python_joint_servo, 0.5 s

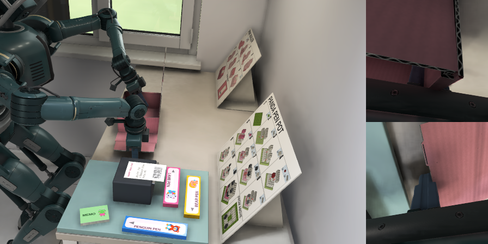R joints 104 52 -115 89 -72 72 -149, 503 -285 806, 0 16 -99, 0 99 16, 0. L joints 102 33 -114 110 -118 62 -91, 513 100 802, 50 -6 -86, 0 100 -7, 9. Torso joints 256. Base. Camera 587 -1276 1534, 6 86 -51, 100 -2 8
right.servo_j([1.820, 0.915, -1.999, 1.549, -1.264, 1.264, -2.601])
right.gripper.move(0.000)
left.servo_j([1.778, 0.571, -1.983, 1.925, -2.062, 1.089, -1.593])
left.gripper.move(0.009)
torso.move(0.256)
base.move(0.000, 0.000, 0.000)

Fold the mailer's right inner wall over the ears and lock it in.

right.servo_j([1.692, 1.003, -1.792, 1.493, -0.874, 1.201, -2.830])
right.gripper.move(0.012)
left.servo_j([1.763, 0.520, -2.013, 1.912, -2.135, 1.133, -1.548])
left.gripper.move(0.000)
